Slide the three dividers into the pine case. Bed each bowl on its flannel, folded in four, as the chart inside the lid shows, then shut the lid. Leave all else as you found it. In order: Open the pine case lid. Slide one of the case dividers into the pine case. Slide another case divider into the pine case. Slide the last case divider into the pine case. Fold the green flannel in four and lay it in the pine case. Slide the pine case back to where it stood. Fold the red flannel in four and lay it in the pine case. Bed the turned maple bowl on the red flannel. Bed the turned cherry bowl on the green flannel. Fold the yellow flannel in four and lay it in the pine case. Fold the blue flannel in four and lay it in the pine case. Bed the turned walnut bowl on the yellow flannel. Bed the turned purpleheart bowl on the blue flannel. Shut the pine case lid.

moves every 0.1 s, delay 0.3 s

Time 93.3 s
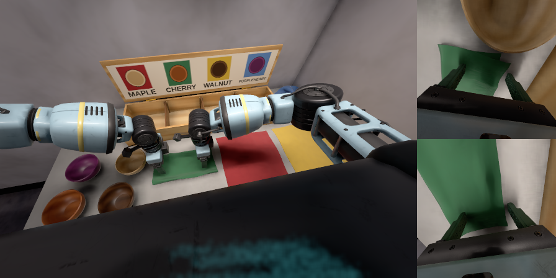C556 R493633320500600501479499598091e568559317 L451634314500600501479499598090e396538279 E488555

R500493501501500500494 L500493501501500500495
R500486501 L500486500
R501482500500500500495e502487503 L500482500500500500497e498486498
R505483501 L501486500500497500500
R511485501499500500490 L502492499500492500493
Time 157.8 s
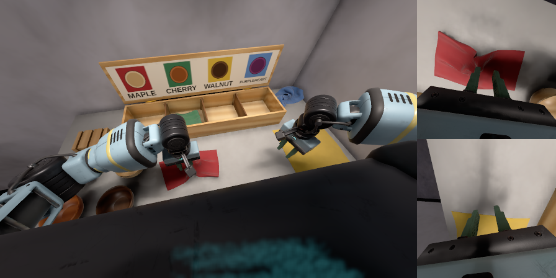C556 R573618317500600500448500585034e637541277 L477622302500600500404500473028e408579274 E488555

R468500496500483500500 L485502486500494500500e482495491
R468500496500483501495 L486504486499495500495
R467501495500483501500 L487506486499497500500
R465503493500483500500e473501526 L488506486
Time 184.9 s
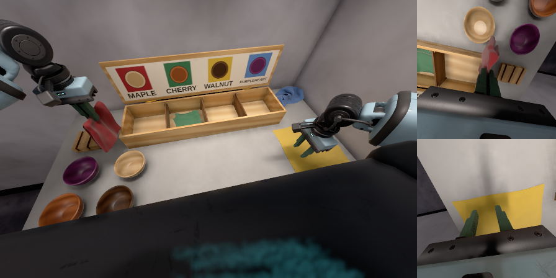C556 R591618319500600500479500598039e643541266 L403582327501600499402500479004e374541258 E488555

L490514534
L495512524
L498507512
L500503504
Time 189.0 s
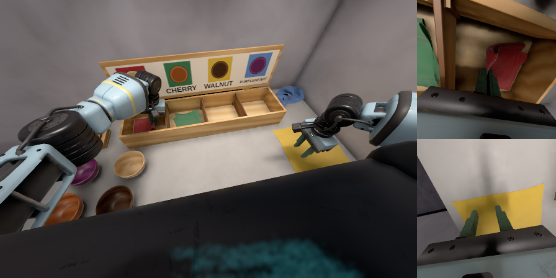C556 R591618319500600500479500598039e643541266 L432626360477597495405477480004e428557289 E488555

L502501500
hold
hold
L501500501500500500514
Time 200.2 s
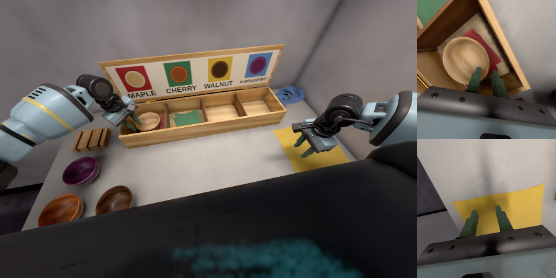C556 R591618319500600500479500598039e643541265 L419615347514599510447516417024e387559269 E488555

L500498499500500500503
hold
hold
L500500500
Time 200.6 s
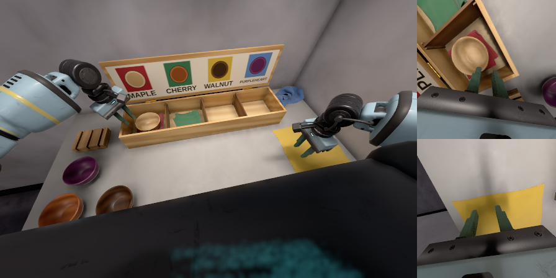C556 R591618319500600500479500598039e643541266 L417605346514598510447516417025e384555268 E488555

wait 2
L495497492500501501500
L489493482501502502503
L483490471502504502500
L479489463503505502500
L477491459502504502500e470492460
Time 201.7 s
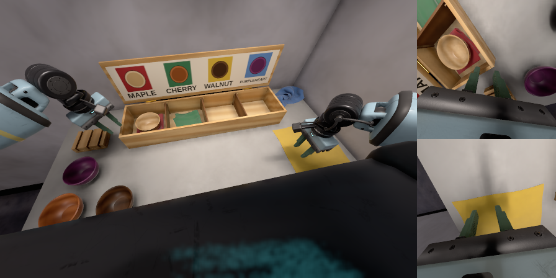C556 R591618319500600500479500598039e643541266 L408600329511599513441517421030e372553252 E488555

L477504458499503500500
L477504458499503500500
L476504458500504500503
L476506458500504500500
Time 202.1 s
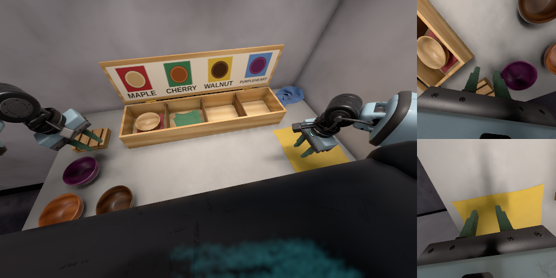C556 R591618319500600500479500598039e643541266 L398601311511598514436517425030e362550233 E488555

L477507458499503499500
L478509458499503499500
L478510458500504500500
L478511458500504500500
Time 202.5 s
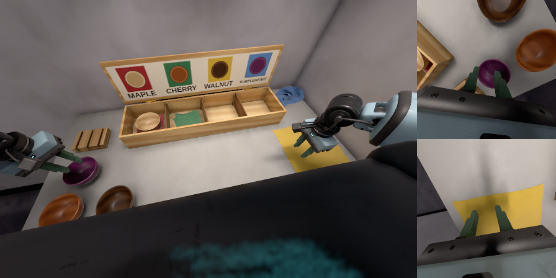C556 R591618319500600500479500598039e643541266 L388603292511599513432517428033e358545212 E488555

L478511458500503500500
L479512458499503500500e510483464
L479511460499503500500e511485466
L483508468500502500500
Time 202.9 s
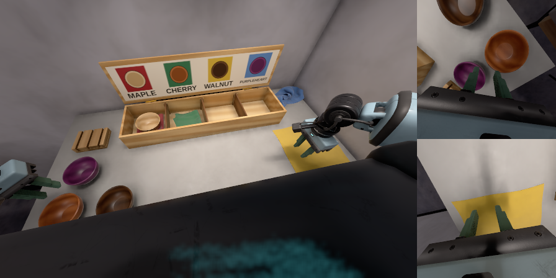C556 R591618319500600500479500598039e643541266 L378607273512598512429517432033e360536192 E488555

L488505477500501500500
L494504488500501500500
hold
hold
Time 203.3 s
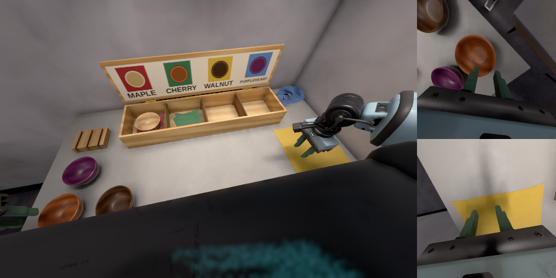C556 R591617319500600500479500598039e643541265 L370611256513599511426517435033e364529178 E488555

hold
L500500500
L500502500
L502509503
L504517505500500500497
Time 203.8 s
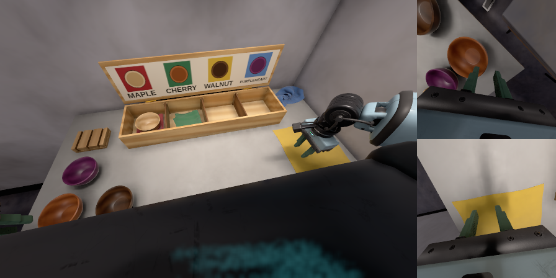C556 R591618319500600500479500598039e643541265 L368612252513599511425517436033e365527176 E488555

L505522505
L504523503
L503519502
L502514501500500500494
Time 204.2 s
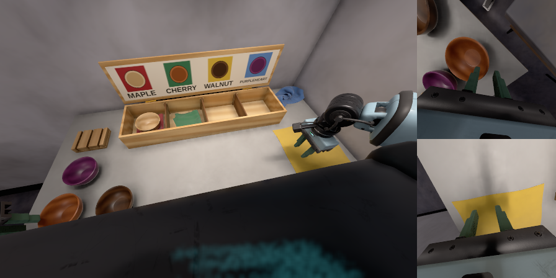C556 R591618319500600500479500598039e643541265 L369617254513599511425517436030e364529179 E488555

L501509501
L500505500
hold
hold
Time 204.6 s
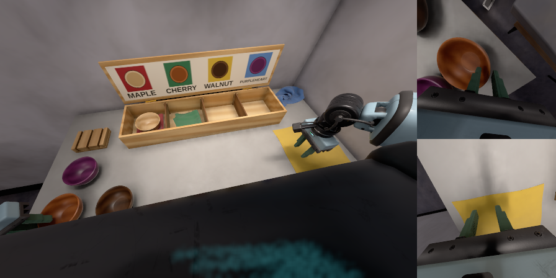C556 R591618319500600500479500598039e643541265 L371625255513599511425517436024e363531183 E488555

L500500500500500500488
hold
L500500501500500500488
hold
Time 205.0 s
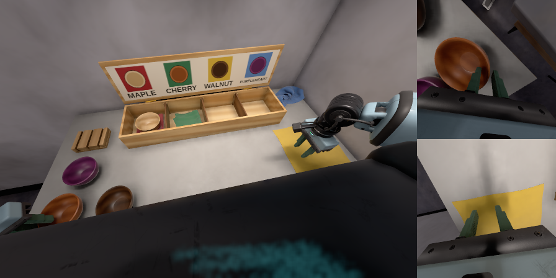C556 R591618319500600500479500598039e643541265 L370626255513599511425517436017e362532183 E488555

L500500500
hold
hold
hold
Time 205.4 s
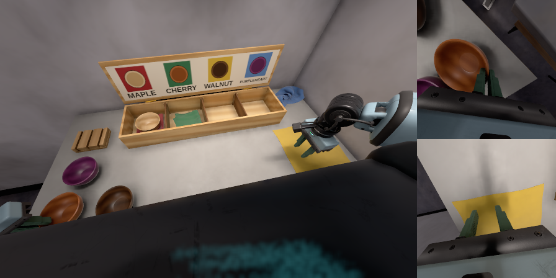C556 R591618319500600500479500598039e643541265 L371626255513599511425517436007e362532183 E488555

L500490499498500499500
L501478499496500498500
L504466502496500498500
L509460505497499498500
L516461512499498499500
L522468518499497500500
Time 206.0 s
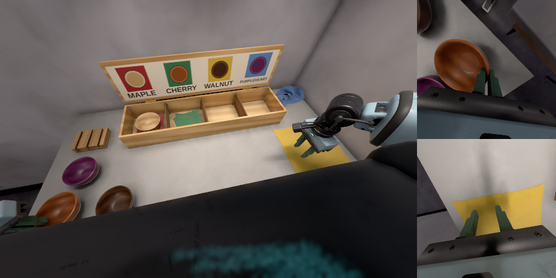C556 R591618319500600500479500598039e643541265 L371621255514599508425516435007e363531182 E488555

L528475524500497500500
L531482528500497500500
L533488531500497500500
L535491532500497499500
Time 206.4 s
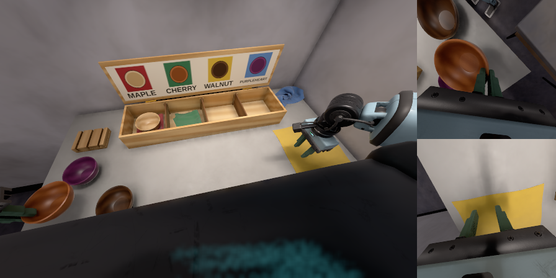C556 R591618319500600500479500598039e643541265 L377605260515599506428515433007e363530183 E488555

L535494532500497499500
L535496533500497500500e497518546
L535497533501497500500
L535497533501497500500
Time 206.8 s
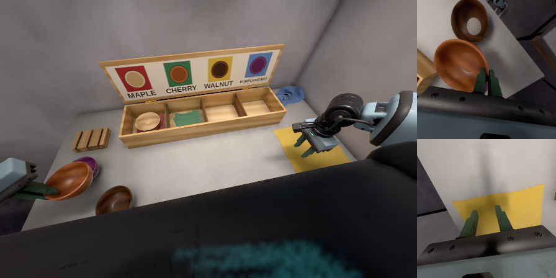C556 R591618319500600500479500598039e643541265 L392599273515599507431515429007e359538197 E488555

L535499532500497500500
L535497533500497500500
L535497534501497500500
L535498534501497500500
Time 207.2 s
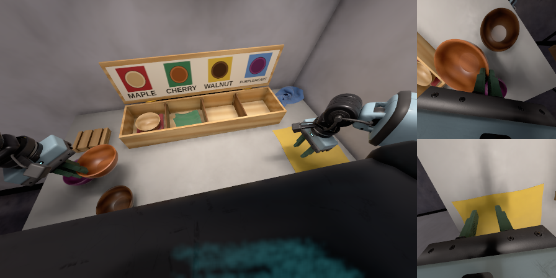C556 R591618319500600500479500598039e643541266 L407598288515599507434516426007e359546218 E488555

L534499533500497500500
L534499534500497499500
L533499534501497499500
L533500534501498500500e527501539
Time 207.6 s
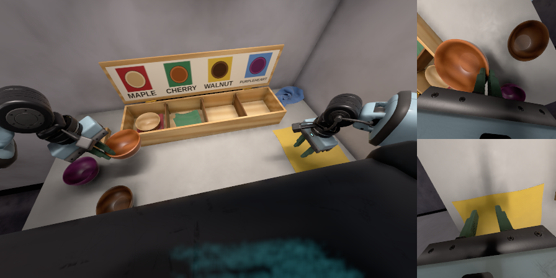C556 R591618319500600500479500598039e643541266 L422597303514599508438515423007e365552240 E488555

L534499534500498500500e530499538
L534499535500497500500e533499536
L532499536501497500500
L531500536501498500500
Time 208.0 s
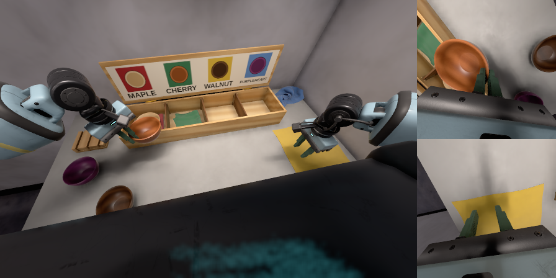C556 R591618319500600500479500598039e643541266 L437597318514599509441515421007e377555259 E488555

L530501538501498500500
L528502539501498500500
L526504539501498500500
L523506538
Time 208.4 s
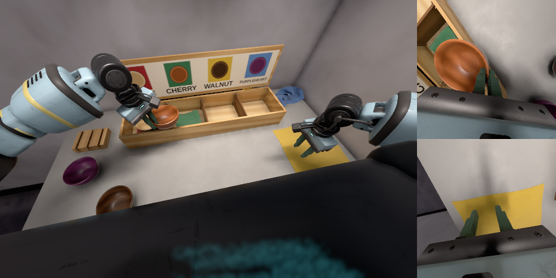C556 R591618319500600500479500598039e643541266 L451597334514599509444515418007e392554274 E488555

L517509529501499500500
L511511519
L504508510
hold
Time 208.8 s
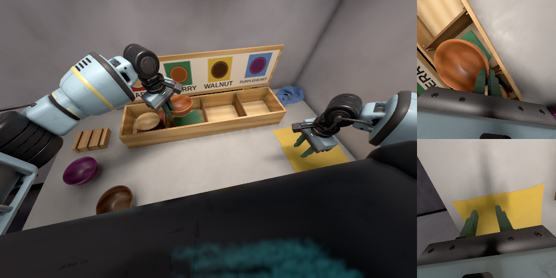C556 R591618319500600500479500598039e642541266 L462598352513599509447515417007e410553285 E488555

hold
L500500500
L500501500
L500510501
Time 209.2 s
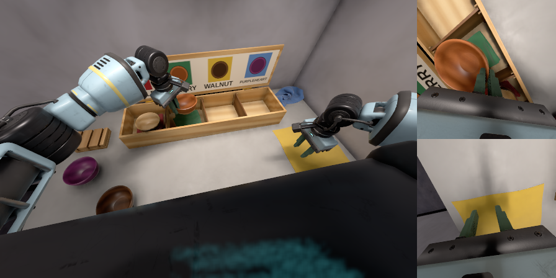C556 R591618319500600500479500598039e643541266 L465602357513599510447516417007e416554287 E488555

L500522501
L500536501e503514498
L499543501
L499538501
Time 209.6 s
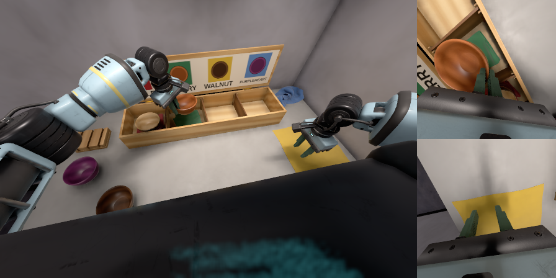C556 R591618319500600500479500598039e642541266 L465603357513599510447516417007e416555287 E488555

L500528500
L501514499
hold
hold
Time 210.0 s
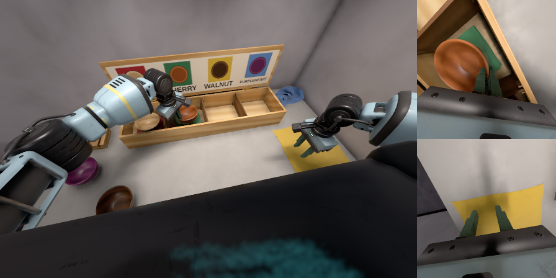C556 R591618319500600500479500598039e643541266 L465620357513599510447515417007e419562286 E488555

hold
hold
hold
hold
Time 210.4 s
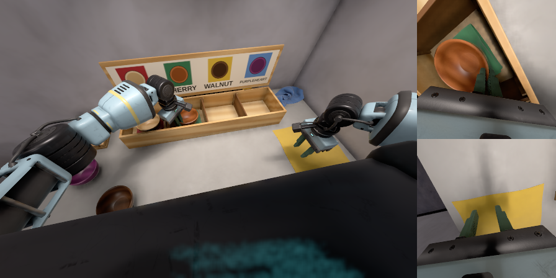C556 R591618319500600500479500598039e643541266 L465623357513599510447516417007e419564286 E488555

L500500500500500500514
hold
hold
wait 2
L499495500
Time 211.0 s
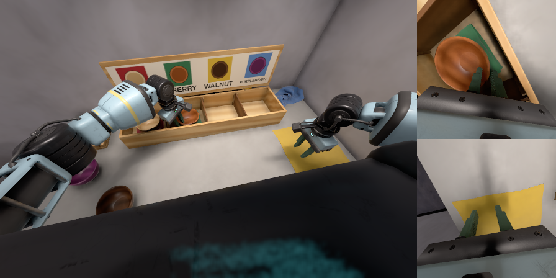C556 R591618319500600500479500598039e643541266 L465623357513599510447516417021e419564286 E488555

L498489499500500500503
L497479498
L496472497500500500504
L494466497
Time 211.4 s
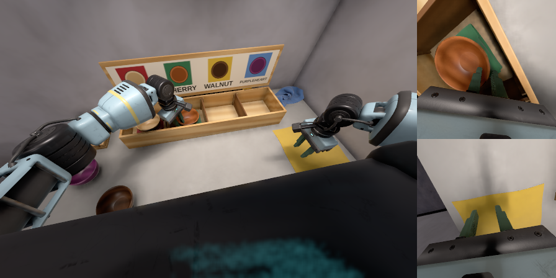C556 R591618319500600500479500598039e643541266 L465623357513599510447516417021e419563286 E488555

L495465496e489481501
L497476498
L499492499
hold
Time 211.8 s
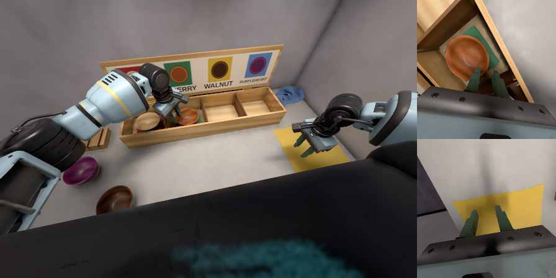C556 R591618319500600500479500598039e643541266 L463611356513599510447516417026e415559286 E488555

hold
hold
hold
R500501501500500500504 L500499496500504500500
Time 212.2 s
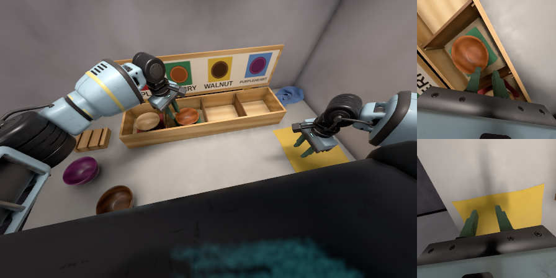C556 R591618319500600500479500598039e643541266 L462605355513599510447516417026e413555286 E488555

R501502502500500500508 L500497491499508501500
R501502502 L499496486499512503500
R500503502500500500505 L499495482500515504503
R500504502 L499494481500516504500
R501504503500500500505 L499494481499517504500
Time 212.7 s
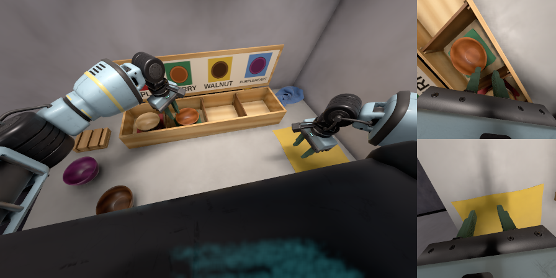C556 R591618320500600500479500598047e642541266 L462604354513599509442515420026e412555285 E488555

R501503503 L500495481499517503500
R500503503500500500505 L500496482499517503500
R500503503 L500498484500517503500
R500503503500500500505 L501501485500517502503
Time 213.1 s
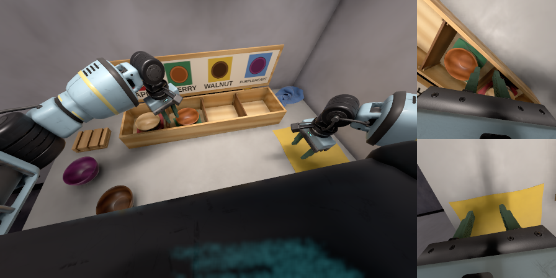C556 R592620321500600500479500598057e642541267 L462602345509599506424511436029e408554284 E488555

R501504502 L501503486500517501500
R501504502500500500505 L501503487500517501500e495498498
R501504503 L502502487499517501500e496497499
R500504503500500500504 L502502487499517501500e496499499
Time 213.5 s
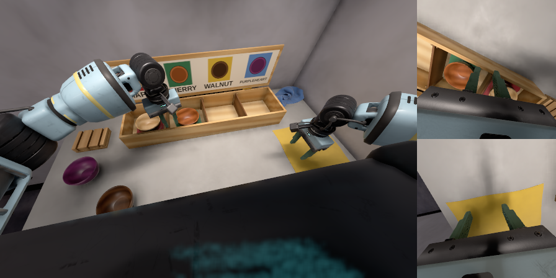C556 R592621322500600500479500598067e641542268 L463601338506600504409507458030e405554283 E488555

R500504502 L501504487500516501500e496501498
R500503502500500500505 L501503488500517502500
R500503501 L501502488500517502503
R501505501500500500503 L502503487500517501500
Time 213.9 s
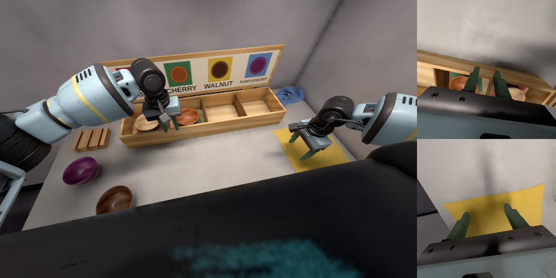C556 R592623323500600500479500598076e641542269 L463602332505600501402505483032e403553282 E488555

R501504502 L501503487500517501500
R500503502500500500503 L501503487500517501500
R500504502 L501503487500517501500
R501504502500500500503 L501503487500517502500
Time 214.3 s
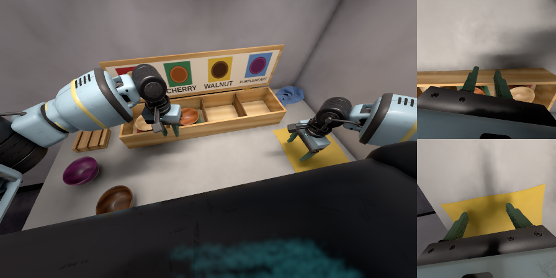C556 R592625324500600500479500598084e641542270 L464603327503600501400503509035e401554281 E488555

R501504502 L502503488500517502500
R500504502500500500503 L502503488500517501500
R500504502 L502505489500517500500
R500504502500500500503 L503505489500517500500
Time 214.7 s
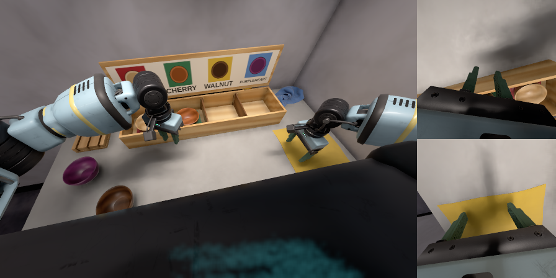C556 R592626325500600499479501598090e640543271 L465605321501600500406501535035e400554280 E488555

R500504502 L503505490499517500500e499497500
R501504502500500500503 L503506490499517500500e498498499
R501504502 L503506490500517500500
R501504501 L502506490500517500503
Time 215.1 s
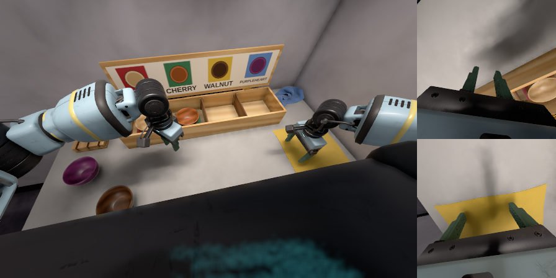C556 R593628326500600499479501598096e640543272 L466607316500600500419500558035e399555279 E488555

R500504501 L502506490500517500500
R500504501 L503506490500516500500
R500504501 L503506490500516500500
R500504501 L503506490500517500500
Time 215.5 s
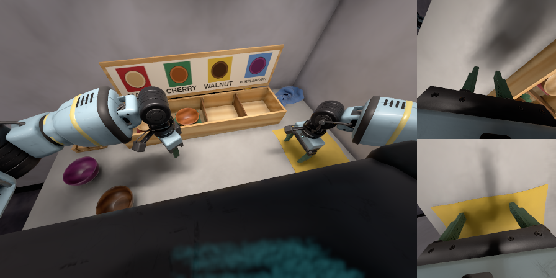C556 R593630327500600499479501598099e639544273 L467609312500600500437500577036e398555279 E488555

R500504501 L503506490500518500500
R500504500 L503506491500516500500
R500504500 L502505492500513500500
L502503494500510499500
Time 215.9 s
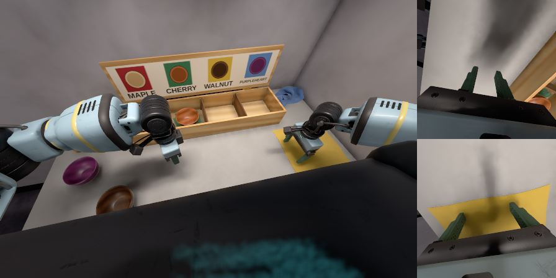C556 R593632327500600499479501598099e639544274 L468612307500600500459500591038e398556278 E488555

R500501500
L500501500500501500500
L500500500
R500501500500500500500
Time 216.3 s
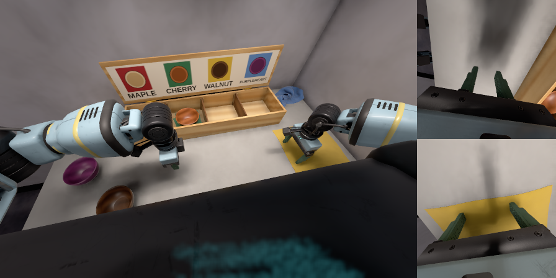C556 R593633327500600500479500598099e638544275 L469614304500600500478500598038e398557278 E488555

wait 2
R500502500
R497502499
R493501498e497498506
R486501497
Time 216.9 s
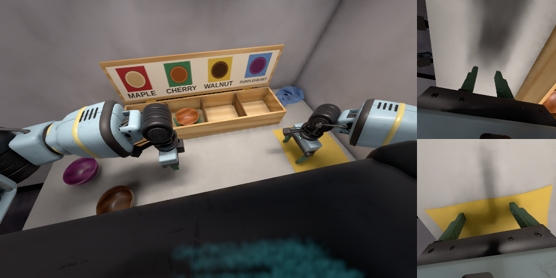C556 R593633327500600500479500598099e638544274 L470614304500600500479500598038e398557278 E488555

R479502496
R470502494
R463502492
R458502491
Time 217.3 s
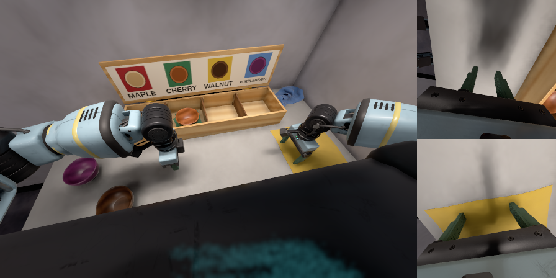C556 R588633326500600501480499598099e638544276 L470614304500600500479500598038e397557278 E488555

R456502490
R454502490e477504529
R454502490e474504530
R454502490e472506529
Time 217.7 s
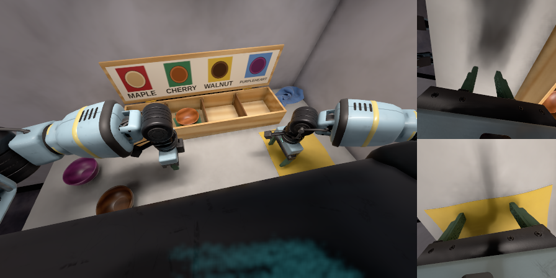C556 R572633323500600501480499598099e633546284 L470614304500600500479500598038e398557278 E488555

R454502490e470507528
R454502490
R455502491
R457502491
